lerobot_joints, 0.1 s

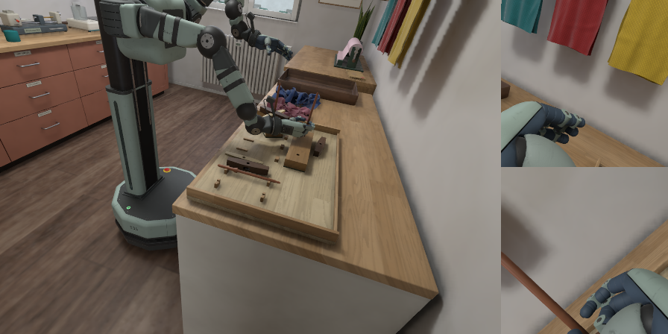R joints 91 -5 -13 61 -35 59 77, 710 -88 903, 51 86 5, 86 -51 -5, 7, tips 14 25 90, 15 53 91, 6 36 60, -8 34 54. L joints 144 11 37 132 45 54 92, 537 79 1079, 66 -67 -35, -72 -70 -1, 81, tips 13 10 103, 18 -89 104, 3 -89 105, -11 -90 102. Torso joints 710. Base. Camera 699 -964 1255, -16 81 -57, 95 28 12
{"right_j1.pos": 91.2, "right_j2.pos": -5.0, "right_j3.pos": -12.5, "right_j4.pos": 60.5, "right_j5.pos": -34.6, "right_j6.pos": 59.0, "right_j7.pos": 76.6, "right_grip.pos": 9, "right_thumb_x.pos": 14.5, "right_thumb_y.pos": 24.7, "right_thumb_z.pos": 90.3, "right_index_x.pos": 14.8, "right_index_y.pos": 52.6, "right_index_z.pos": 91.3, "right_middle_x.pos": 5.5, "right_middle_y.pos": 36.3, "right_middle_z.pos": 60.1, "right_ring_x.pos": -8.4, "right_ring_y.pos": 33.8, "right_ring_z.pos": 53.9, "left_j1.pos": 144.2, "left_j2.pos": 10.5, "left_j3.pos": 36.6, "left_j4.pos": 132.4, "left_j5.pos": 45.2, "left_j6.pos": 53.9, "left_j7.pos": 91.7, "left_grip.pos": 100, "left_thumb_x.pos": 12.6, "left_thumb_y.pos": 10.3, "left_thumb_z.pos": 103.3, "left_index_x.pos": 17.8, "left_index_y.pos": -89.0, "left_index_z.pos": 104.3, "left_middle_x.pos": 3.3, "left_middle_y.pos": -89.5, "left_middle_z.pos": 105.3, "left_ring_x.pos": -10.6, "left_ring_y.pos": -90.1, "left_ring_z.pos": 102.1, "t1.pos": 710.0, "forward.pos": 0.0, "left.pos": 0.0, "turn_left.pos": 0.0}

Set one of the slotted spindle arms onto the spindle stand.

{"right_j1.pos": 91.3, "right_j2.pos": -5.0, "right_j3.pos": -12.7, "right_j4.pos": 60.8, "right_j5.pos": -34.9, "right_j6.pos": 59.2, "right_j7.pos": 76.6, "right_grip.pos": 10, "right_thumb_x.pos": 14.5, "right_thumb_y.pos": 23.3, "right_thumb_z.pos": 90.3, "right_index_x.pos": 14.9, "right_index_y.pos": 55.5, "right_index_z.pos": 91.6, "right_middle_x.pos": 5.5, "right_middle_y.pos": 36.3, "right_middle_z.pos": 61.7, "right_ring_x.pos": -8.4, "right_ring_y.pos": 33.6, "right_ring_z.pos": 55.2, "left_j1.pos": 144.2, "left_j2.pos": 10.5, "left_j3.pos": 36.6, "left_j4.pos": 132.4, "left_j5.pos": 45.2, "left_j6.pos": 53.9, "left_j7.pos": 91.7, "left_grip.pos": 100, "left_thumb_x.pos": 12.6, "left_thumb_y.pos": 10.3, "left_thumb_z.pos": 103.3, "left_index_x.pos": 17.8, "left_index_y.pos": -89.0, "left_index_z.pos": 104.3, "left_middle_x.pos": 3.3, "left_middle_y.pos": -89.5, "left_middle_z.pos": 105.3, "left_ring_x.pos": -10.6, "left_ring_y.pos": -90.1, "left_ring_z.pos": 102.1, "t1.pos": 710.1, "forward.pos": 0.0, "left.pos": 0.0, "turn_left.pos": 0.0}
